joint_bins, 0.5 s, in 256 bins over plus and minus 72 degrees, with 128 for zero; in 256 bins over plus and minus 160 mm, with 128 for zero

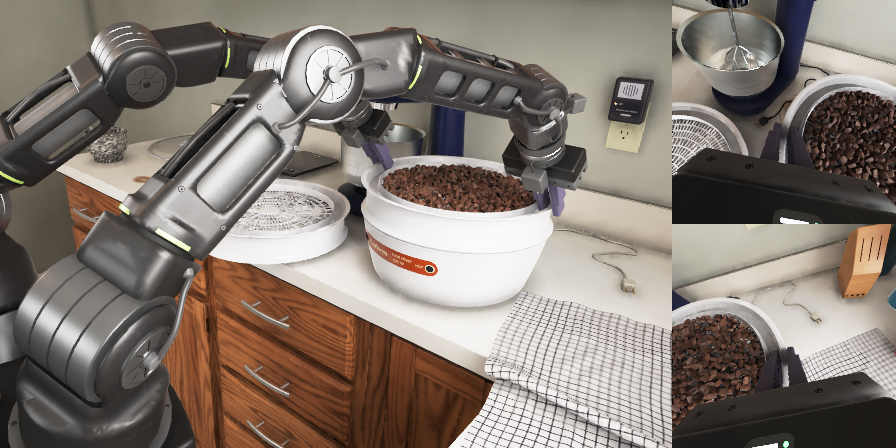R joints -15 44 -45 61 32 42 -32, 776 -350 190, 64 1 -77, 0 -100 -1, 13. L joints -46 61 -50 57 14 41 13, 776 4 190, 64 -1 -77, 0 -100 1, 13. Torso joints 594. Camera -118 -630 508, 70 59 -39, 65 -76 3

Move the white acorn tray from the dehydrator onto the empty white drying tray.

113 119 122 140 120 127 135 21 122 114 126 143 125 126 123 20 128
